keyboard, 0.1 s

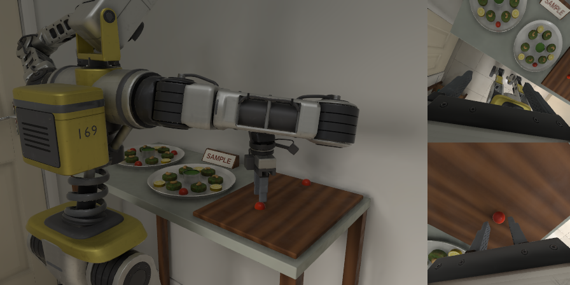R 129 406 919, 0 100 0, 15 0 -99, 40. L -339 131 1090, 6 99 14, 92 0 -39, 110. Base. Camera 462, 0 27 96, 100 0 0

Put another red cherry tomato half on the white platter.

R> f8
